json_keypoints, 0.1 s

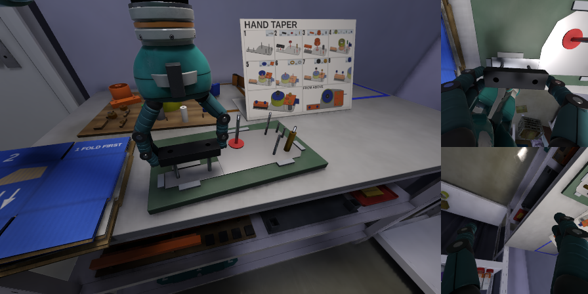R 344 -250 275, 32 -12 -94, 35 94 0, 126, tips 0 -75 146, 12 74 147, -12 74 147. L 328 179 91, -1 -1 -100, 70 -71 0, 98, tips 0 60 146, 12 -55 146, -12 -56 147. Base. Head 28 40. Camera 183 40 254, 68 36 -64, 47 -88 0
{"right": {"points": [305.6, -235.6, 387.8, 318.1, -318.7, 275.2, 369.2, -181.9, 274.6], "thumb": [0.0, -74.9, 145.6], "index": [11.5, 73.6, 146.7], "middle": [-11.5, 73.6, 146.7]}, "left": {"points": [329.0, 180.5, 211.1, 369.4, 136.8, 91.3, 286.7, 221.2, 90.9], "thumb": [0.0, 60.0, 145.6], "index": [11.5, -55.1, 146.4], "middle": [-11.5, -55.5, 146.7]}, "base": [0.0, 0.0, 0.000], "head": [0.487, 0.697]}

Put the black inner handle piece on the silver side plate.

{"right": {"points": [305.6, -235.5, 387.9, 318.0, -318.6, 275.3, 369.2, -181.7, 274.7]}, "left": {"points": [329.9, 181.5, 206.1, 365.6, 142.9, 86.5, 292.2, 215.9, 85.8], "thumb": [0.0, 48.4, 146.6], "index": [11.5, -44.6, 147.3], "middle": [-11.5, -47.0, 147.6]}, "base": [-0.2, 0.0, 0.000], "head": [0.487, 0.696]}
